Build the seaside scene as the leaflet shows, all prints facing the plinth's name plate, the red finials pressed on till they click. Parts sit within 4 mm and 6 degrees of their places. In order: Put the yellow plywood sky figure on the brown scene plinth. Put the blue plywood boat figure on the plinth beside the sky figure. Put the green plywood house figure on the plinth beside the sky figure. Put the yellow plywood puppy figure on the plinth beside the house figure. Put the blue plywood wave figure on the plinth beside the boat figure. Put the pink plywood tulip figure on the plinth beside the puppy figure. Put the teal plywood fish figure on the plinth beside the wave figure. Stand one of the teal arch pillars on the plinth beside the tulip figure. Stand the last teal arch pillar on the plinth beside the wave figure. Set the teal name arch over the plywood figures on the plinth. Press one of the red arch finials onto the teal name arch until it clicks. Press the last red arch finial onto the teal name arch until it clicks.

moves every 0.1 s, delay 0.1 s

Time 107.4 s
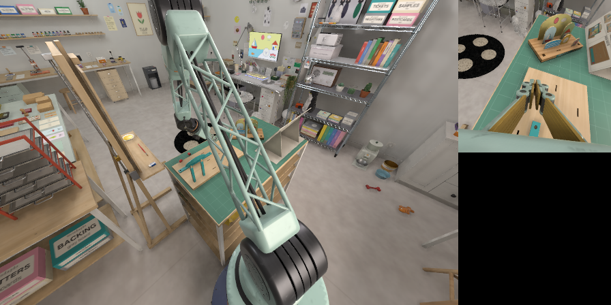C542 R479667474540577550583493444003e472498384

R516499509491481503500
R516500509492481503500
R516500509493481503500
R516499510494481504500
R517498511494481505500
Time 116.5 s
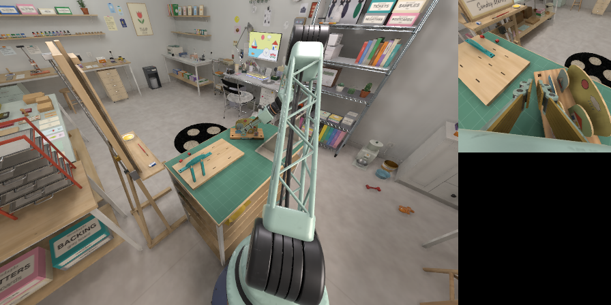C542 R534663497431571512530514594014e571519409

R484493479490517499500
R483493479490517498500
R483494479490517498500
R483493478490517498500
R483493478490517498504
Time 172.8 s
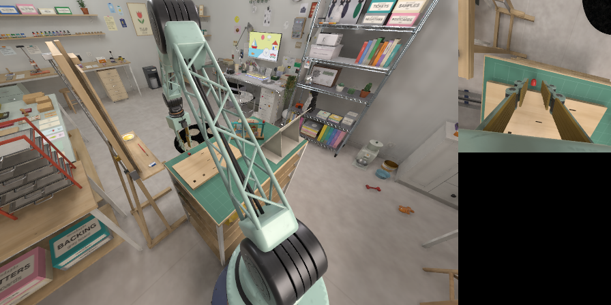C542 R429672456506600496565499576039e467505387

R501504500
R501502500
hold
R500500500
hold
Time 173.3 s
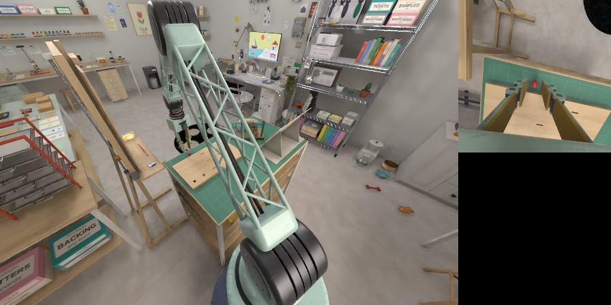C542 R429673456506600496565500576039e467506388

hold
R501508500
R501515500500500501500
R501521500
R501519500500500500490
R500516500500500500500
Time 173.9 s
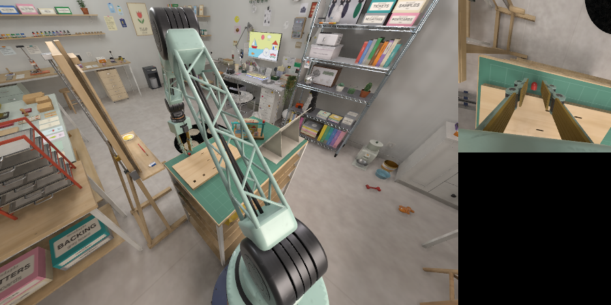C542 R429680456505600495565500576039e466510390

R500512499
hold
hold
hold
R500500500500500500471
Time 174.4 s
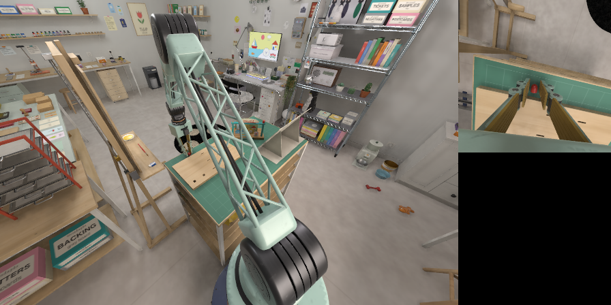C542 R429683456505600495565500576029e465512391

hold
hold
hold
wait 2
R500487500
R502474501501501501500
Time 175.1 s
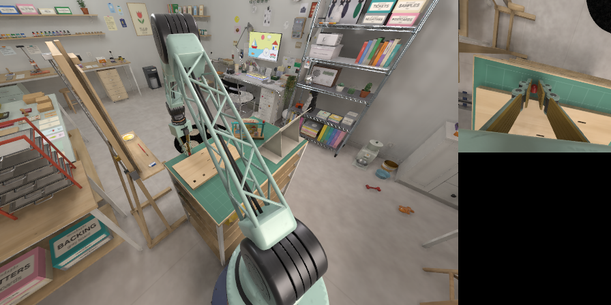C542 R430683456505600495565500576018e465511391

R509463505504502502500
R518464510508503504500
R527472515512505506500
R533480518516506508500
R536487520517507509500
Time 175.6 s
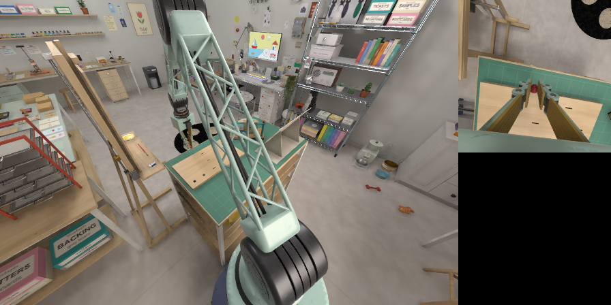C542 R436668460500600506568496573018e474497385

R536486520517507509500
R535485519517506509500
R533487518516505508500
R531488517515505507500
R530488517514505507500
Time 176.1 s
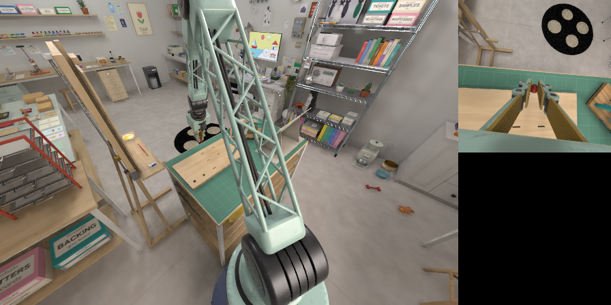C542 R454661470486592535577488563018e491484380

R534488519515505507500
R537487521516506509500
R536487521517507509500
R537486521517507510500
R537486521518507510500
